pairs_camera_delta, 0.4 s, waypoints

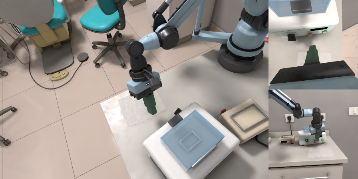R 59 68 584, 28 86 44, -81 45 -37, 0. Camera 600, -14 -55 -82

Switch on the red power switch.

position x=+23 y=+28 z=+2 rotation rx=+0.6 ry=+0.0 rz=+0.3
